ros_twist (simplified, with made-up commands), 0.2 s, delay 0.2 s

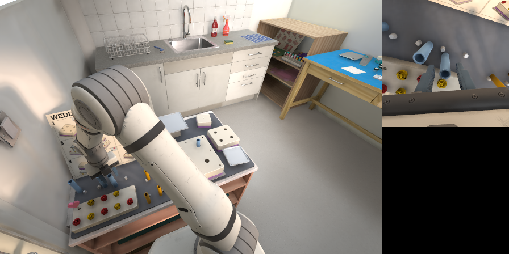R 474 316 89, 1 0 -100, 37 -93 0, 40. Base. Camera 1 121 744, 68 -26 -69, -36 -93 0

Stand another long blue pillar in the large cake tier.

twist: {linear: {x: 0.000, y: 0.000, z: 0.000}, angular: {x: 0.00, y: 0.00, z: 0.00}}
gripper: {position: 0.017}
cmd_vel: {linear: {x: 0.000, y: 0.000}, angular: {z: 0.00}}
